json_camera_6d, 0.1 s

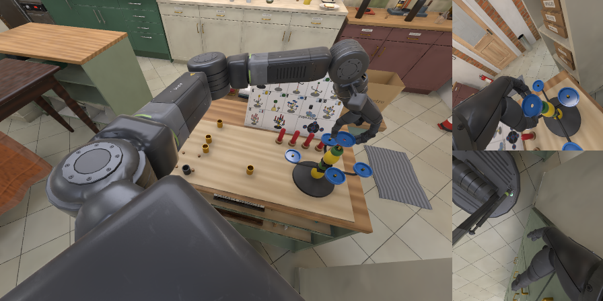R 247 626 429, -47 88 -5, 42 28 87, 96, tips 15 -12 123, 24 105 124, 6 106 125, -10 40 66, -21 39 60. L 353 -41 488, 1 60 80, -97 -19 15, 49, tips 15 -14 124, 24 -78 125, 7 -78 125, -10 -43 56, -22 -42 51. Base. Head 44 53. Camera 1454, 0 -60 -80
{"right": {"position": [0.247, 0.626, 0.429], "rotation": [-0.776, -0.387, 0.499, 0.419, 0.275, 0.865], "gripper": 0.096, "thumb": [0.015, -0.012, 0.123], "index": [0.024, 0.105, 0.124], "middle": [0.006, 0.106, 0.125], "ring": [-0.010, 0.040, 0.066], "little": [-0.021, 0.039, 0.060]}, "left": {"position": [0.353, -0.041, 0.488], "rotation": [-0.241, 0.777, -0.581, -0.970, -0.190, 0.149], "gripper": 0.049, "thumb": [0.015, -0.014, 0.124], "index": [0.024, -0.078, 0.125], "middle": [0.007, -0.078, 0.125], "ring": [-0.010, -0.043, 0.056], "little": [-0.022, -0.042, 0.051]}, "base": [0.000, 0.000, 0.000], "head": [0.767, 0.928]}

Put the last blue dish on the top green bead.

{"right": {"position": [0.247, 0.626, 0.429], "rotation": [-0.776, -0.386, 0.499, 0.420, 0.275, 0.865], "gripper": 0.096, "thumb": [0.015, -0.012, 0.123], "index": [0.023, 0.106, 0.124], "middle": [0.006, 0.106, 0.125], "ring": [-0.010, 0.040, 0.066], "little": [-0.022, 0.039, 0.061]}, "left": {"position": [0.350, -0.029, 0.492], "rotation": [-0.242, 0.777, -0.582, -0.970, -0.189, 0.151], "gripper": 0.033, "thumb": [0.016, -0.034, 0.121], "index": [0.022, -0.068, 0.124], "middle": [0.007, -0.069, 0.123], "ring": [-0.010, -0.043, 0.056], "little": [-0.021, -0.042, 0.051]}, "base": [0.000, 0.000, 0.000], "head": [0.766, 0.928]}
